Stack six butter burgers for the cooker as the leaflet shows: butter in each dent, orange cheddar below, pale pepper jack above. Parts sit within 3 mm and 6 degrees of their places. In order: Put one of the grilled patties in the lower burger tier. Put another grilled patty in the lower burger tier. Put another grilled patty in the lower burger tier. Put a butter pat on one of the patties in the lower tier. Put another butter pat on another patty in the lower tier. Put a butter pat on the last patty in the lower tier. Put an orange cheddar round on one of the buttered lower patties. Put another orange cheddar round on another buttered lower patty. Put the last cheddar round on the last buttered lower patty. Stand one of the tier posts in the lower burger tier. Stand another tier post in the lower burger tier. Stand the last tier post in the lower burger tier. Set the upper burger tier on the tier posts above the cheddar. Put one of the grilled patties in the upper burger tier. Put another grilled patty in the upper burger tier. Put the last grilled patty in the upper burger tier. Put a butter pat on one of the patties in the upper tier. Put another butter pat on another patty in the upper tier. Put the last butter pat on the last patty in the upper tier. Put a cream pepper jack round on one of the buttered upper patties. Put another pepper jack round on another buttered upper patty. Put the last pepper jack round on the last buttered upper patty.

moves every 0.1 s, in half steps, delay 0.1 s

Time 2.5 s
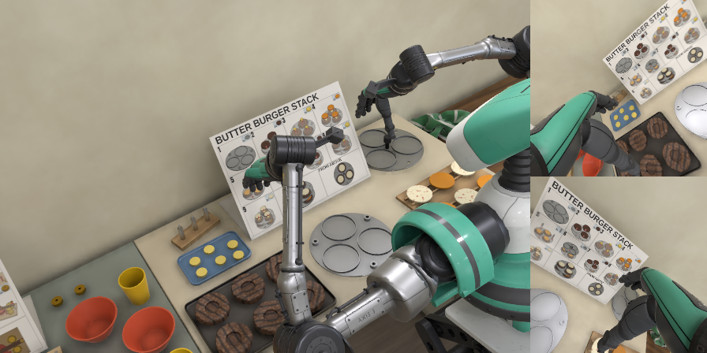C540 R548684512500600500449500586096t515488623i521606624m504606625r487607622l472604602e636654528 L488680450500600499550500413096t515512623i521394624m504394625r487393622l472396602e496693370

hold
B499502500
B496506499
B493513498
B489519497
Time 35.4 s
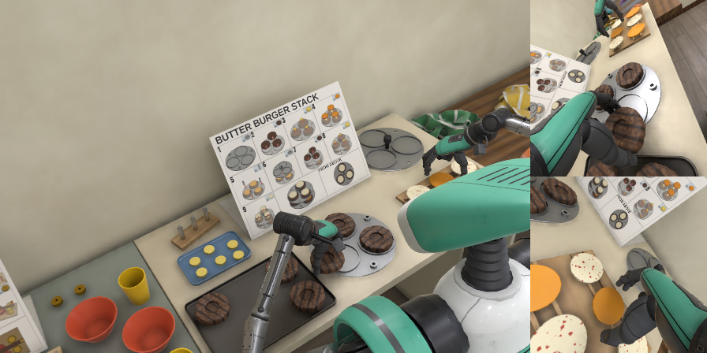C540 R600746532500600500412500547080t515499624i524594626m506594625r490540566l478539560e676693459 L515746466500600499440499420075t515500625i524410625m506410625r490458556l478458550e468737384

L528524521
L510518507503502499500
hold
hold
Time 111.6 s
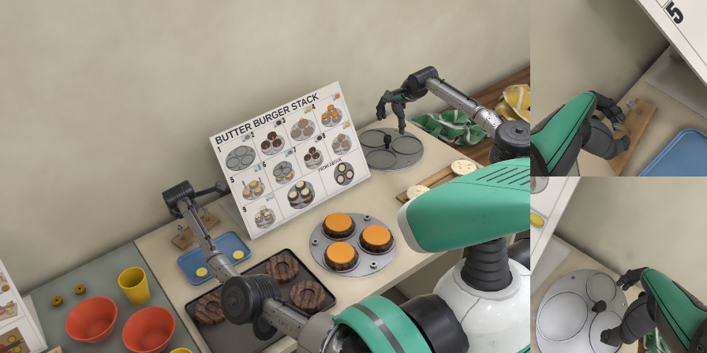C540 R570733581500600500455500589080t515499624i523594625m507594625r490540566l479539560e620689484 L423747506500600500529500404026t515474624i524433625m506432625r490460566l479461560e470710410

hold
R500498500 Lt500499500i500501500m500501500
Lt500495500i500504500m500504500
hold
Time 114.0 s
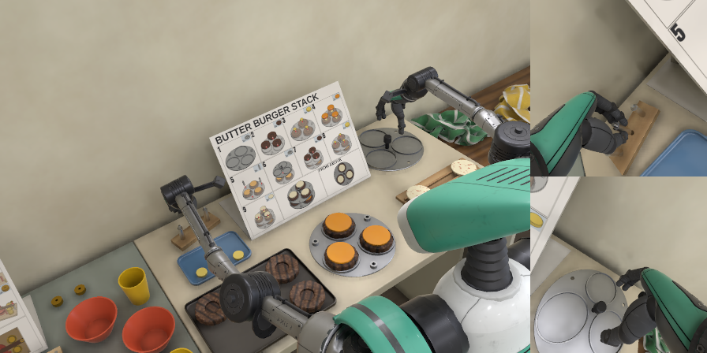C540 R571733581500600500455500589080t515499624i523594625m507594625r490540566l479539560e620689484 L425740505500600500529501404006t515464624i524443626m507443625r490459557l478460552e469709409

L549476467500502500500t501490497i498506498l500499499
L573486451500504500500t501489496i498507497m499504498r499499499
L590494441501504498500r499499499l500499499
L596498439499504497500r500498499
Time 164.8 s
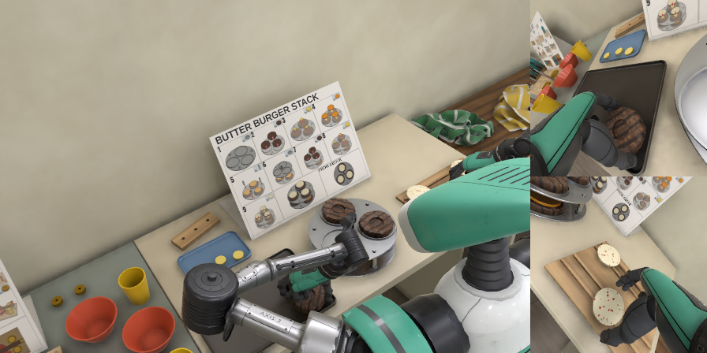C540 R612746512500600500421500562080t515499624i523594626m506594626r490540566l479539559e689695437 L498753442500600500597500477084t515501624i524398626m506406625r490460566l479461559e456681390

Lt501489501
Lt501489501i500504501m500507500r500500497l501500497
Lt500490501r500500497
Ll501499498
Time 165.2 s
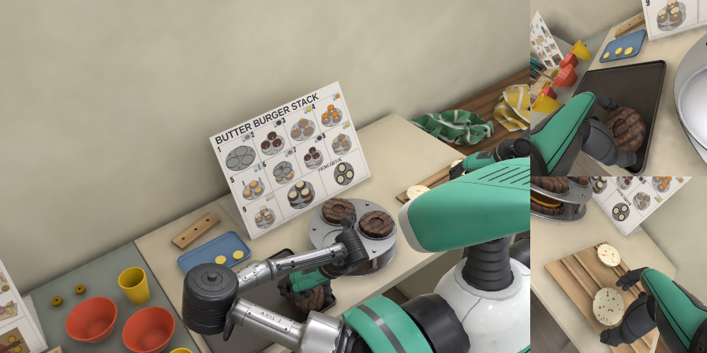C540 R612746512500600500421500562080t515499624i523594626m506594626r490540566l479539559e689695437 L498753442500600500597500477078t515498625i524403627m506406625r490460562l479461556e456681390

L498498499t499492500m500508499r500500497l500500498
L498492499l500500498
L500482500m500508500r500499497l500500498
L504464502500510500500
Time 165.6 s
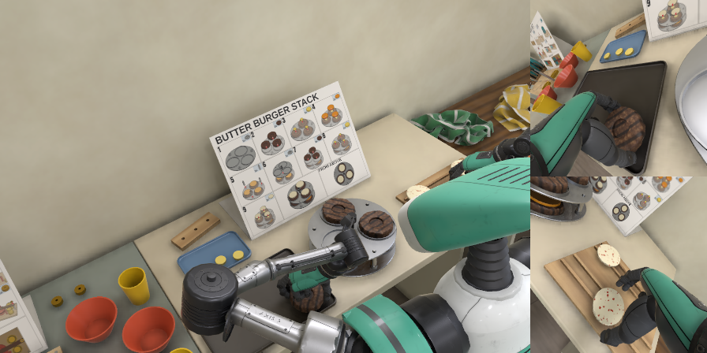C540 R612746512500600500421500562080t515499624i523594626m506594626r490540566l479539559e689695437 L498751442500600500597500477078t515498625i523404627m506407625r490460559l479461553e456681390

L506450507500520500500t500491500i500501500m500509500r500499498l500499499
L513442516500528500500e500466485
L521442526500532500500
L533452540500534500500t500490501i500501500r499499499l500499499
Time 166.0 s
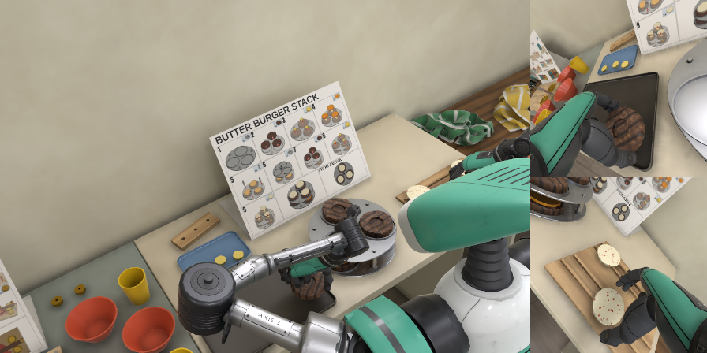C540 R612746512500600500421500562080t515499624i523594626m506594626r490540566l479539559e689695437 L500740445500600500591500459077t515498625i523405627m506407625r490459557l479460552e456675387

L541466548500536500500
L543478553500536500500
L545484554500534500500m500510499r500498499l500499500
L544486554500534500500e521488533
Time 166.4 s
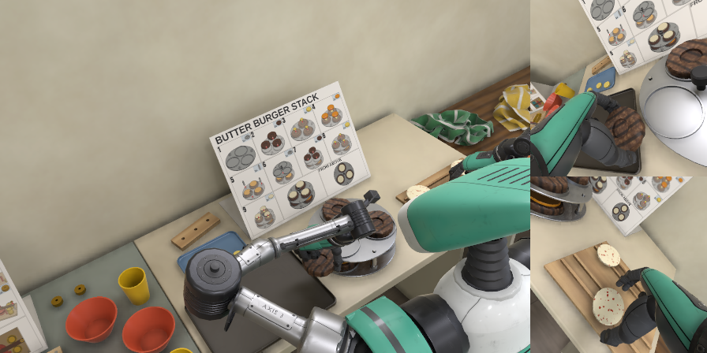C540 R612746512500600500421500562080t515499624i523594626m506594626r490540566l479539559e689695437 L509735456500600499578500437077t515497625i523405627m506407625r490458556l478459551e459672393

L546488555503536499500e522492531
L546492556503536499500e518498529
L541498552501532498500e516504529
L529510539501524498500e512508523
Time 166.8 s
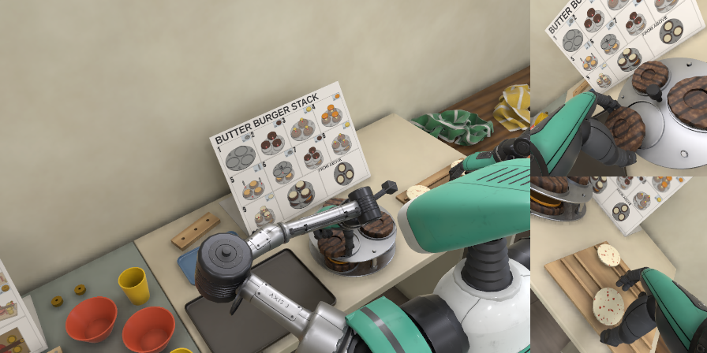C540 R612746513500600500421500562080t515499624i523594626m506594626r490540566l479539559e689695437 L518733468500600499560500420077t515498625i523405627m506407625r490457556l478458551e464671400

L519522521503516499500e505508513
L508518508502508501500e501506507
L501506503
L500500500501500498500
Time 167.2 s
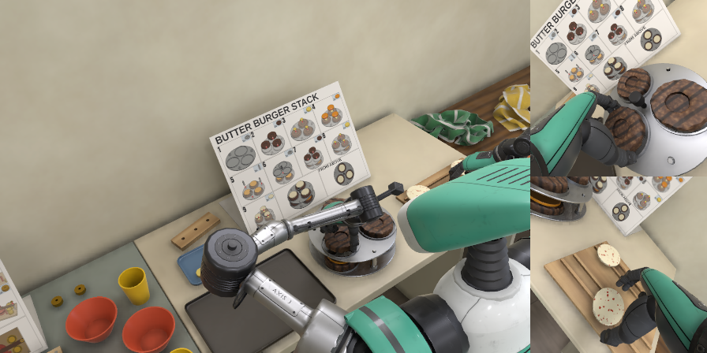C540 R612746512500600500421500562080t515499624i523594626m506594626r490540566l479539559e689696437 L521737471500600500553500415077t515498625i523405627m506407625r490457556l478458551e465673402

hold
hold
L499504497t499493500m500507500
L499508497t500498500m500502500
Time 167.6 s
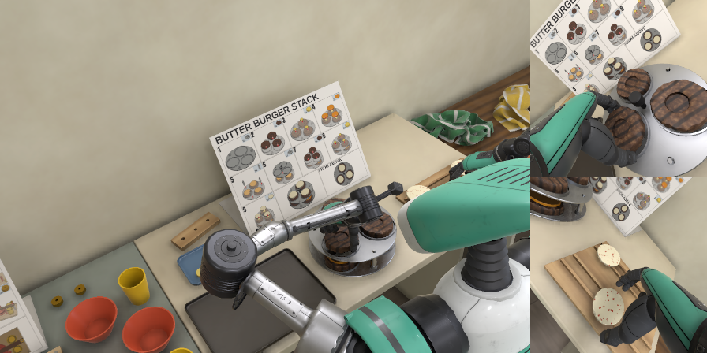C540 R612746512500600500421500562080t515499624i523594626m506594626r490540566l479539559e689696437 L521737471501600500553500415077t515498625i523405627m506407625r490457556l478458551e464673402

Lt500501500i500499500m500499500
Lt500501500i500498500m500499500
Lt500501500i500498500m500498500
L500496500t500502501i500498500m500498500
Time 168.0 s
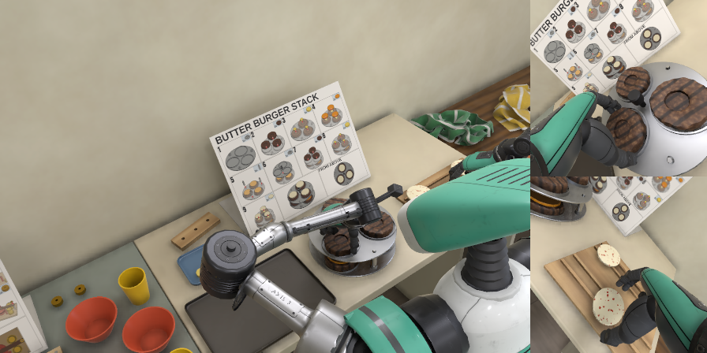C540 R612746512500600500421500562080t515499624i523594626m506594626r490540566l479539559e689696437 L521738470501600500553500415081t515500625i524402627m506405625r490457556l478458551e464673402

L500482500t500506500i500496499m500494500r500501501l500501501
L500468500499502502500t500506500i500495499m500494500r500500503l500500503
L500458500t500505499r500501504l500501504
L500456500500500500500i500499500r500503505l501502506
